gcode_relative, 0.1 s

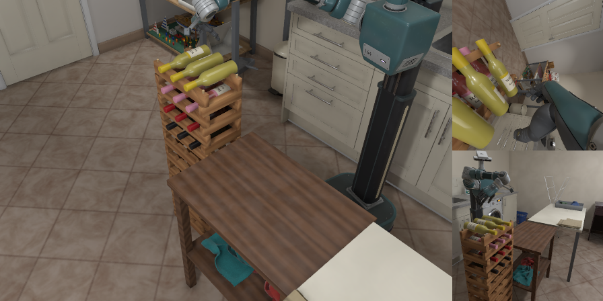R 581 -402 400, -54 -11 -83, 22 -98 -1, 75, tips 15 2 125, 21 92 126, 4 92 125, -13 93 122, -28 94 107. Base. Camera 1247 958 1146, -35 -66 -67, -88 48 -1

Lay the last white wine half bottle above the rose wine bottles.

G91 G1 X0.4 Y0.8 Z0.9 A0.0 B0.0 C0.0 S74.4
